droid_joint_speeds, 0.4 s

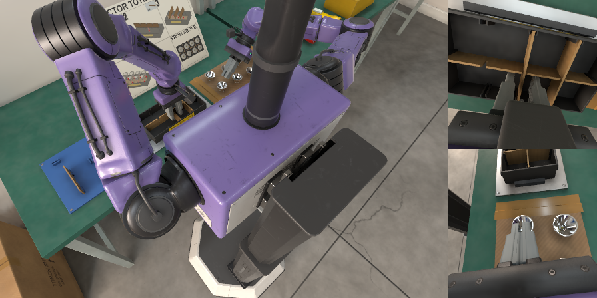R joints 60 79 109 107 -30 -83 122, 430 -253 60, -10 70 -71, 99 14 0, 4. L joints 138 -8 37 107 -19 -45 73, 411 2 38, 0 0 -100, 5 -100 0, 26. Torso joints 737. Base. Camera -120 245 726, 38 -35 -86, -64 -76 3

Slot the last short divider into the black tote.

[0.00, 0.00, 0.00, 0.00, 0.00, 0.00, 0.01, 0.93, 0.28, 0.36, -0.08, 0.30, 0.02, -0.11, -0.14, 0.73, 0.000, 0.000, 0.000, 0.000]
